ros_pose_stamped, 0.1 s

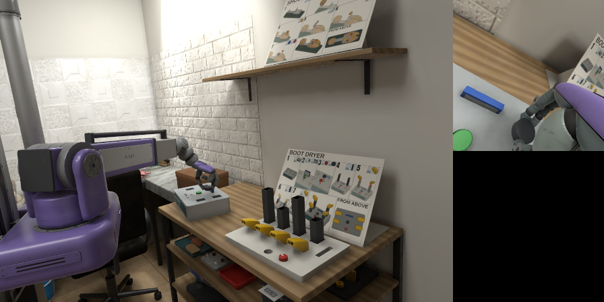R 504 518 121, -3 -2 -100, 99 -15 -3, 28, tips 16 27 121, 24 69 123, 6 70 123, -8 29 64, -17 31 56. Camera 237 -778 529, 27 94 -19, 95 -29 -9
pose: {position: {x: 0.5039, y: 0.5184, z: 0.1213}, orientation: {x: -0.757, y: -0.653, z: 0.017, w: 0.004}}
gripper: {position: 0.0279}
thumb: {thumb_x: 0.0164, thumb_y: 0.0266, thumb_z: 0.1211}
index: {index_x: 0.0238, index_y: 0.0695, index_z: 0.1230}
middle: {middle_x: 0.0058, middle_y: 0.0697, middle_z: 0.1229}
ring: {ring_x: -0.0080, ring_y: 0.0287, ring_z: 0.0641}
little: {little_x: -0.0171, little_y: 0.0315, little_z: 0.0564}

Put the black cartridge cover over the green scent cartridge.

pose: {position: {x: 0.4828, y: 0.5649, z: 0.1188}, orientation: {x: -0.745, y: -0.667, z: 0.004, w: 0.006}}
gripper: {position: 0.0133}
thumb: {thumb_x: 0.0176, thumb_y: 0.0381, thumb_z: 0.1175}
index: {index_x: 0.0230, index_y: 0.0630, index_z: 0.1219}
middle: {middle_x: 0.0058, middle_y: 0.0649, middle_z: 0.1212}
ring: {ring_x: -0.0087, ring_y: 0.0292, ring_z: 0.0632}
little: {little_x: -0.0165, little_y: 0.0315, little_z: 0.0572}
